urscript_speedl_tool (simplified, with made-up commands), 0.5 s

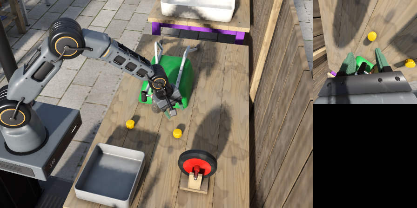R 75 874 917, 36 93 9, -84 37 -40, 52. Camera 1026, 1 68 74, 100 -1 0

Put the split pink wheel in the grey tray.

speedl(in_tool([-0.125, 0.021, -0.150, -0.35, -0.43, 1.13]), a=5)
rq_move(115)
